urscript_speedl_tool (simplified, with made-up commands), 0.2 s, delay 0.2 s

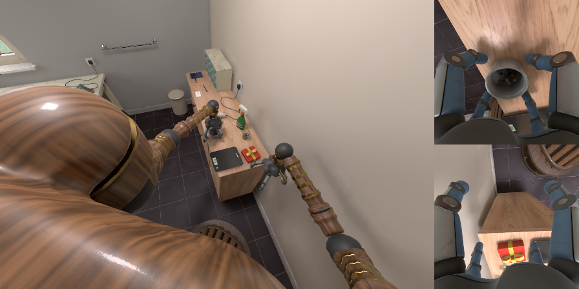R 325 881 372, 0 100 0, -85 0 52, 195, tips 0 -110 179, 109 0 179, 0 109 179, -109 0 179. L -30 936 762, -1 100 -1, 72 1 69, 115, tips 0 67 179, 67 0 179, 0 -67 178, -67 0 179. Camera 968, 0 82 57, 100 0 0

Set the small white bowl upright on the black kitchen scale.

right: speedl(in_tool([0.000, 0.000, 0.000, 0.00, 0.00, 0.00]), a=5)
right: rq_move(0)
right: set_thumb([0.000, 0.000, 0.000])
right: set_index([0.000, 0.000, 0.000])
right: set_middle([0.000, 0.000, 0.000])
right: set_ring([0.000, 0.000, 0.000])
left: speedl(in_tool([0.000, 0.000, 0.000, 0.00, 0.00, 0.00]), a=5)
left: rq_move(126)
left: set_thumb([0.000, -0.044, 0.000])
left: set_index([-0.044, 0.000, 0.000])
left: set_middle([0.000, 0.044, 0.000])
left: set_ring([0.044, 0.000, 0.000])
